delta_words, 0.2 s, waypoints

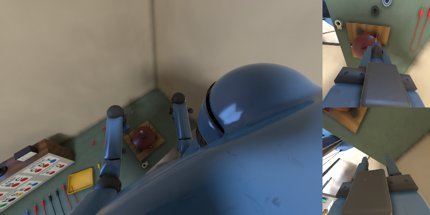R 96 750 417, 0 100 0, 4 0 100, 52. L -228 736 320, 0 100 0, -57 0 82, 30. Base. Camera 951, 0 83 56, 100 0 0

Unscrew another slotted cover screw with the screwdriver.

R right 0 L up 6 cw 11 close 10 B500500500
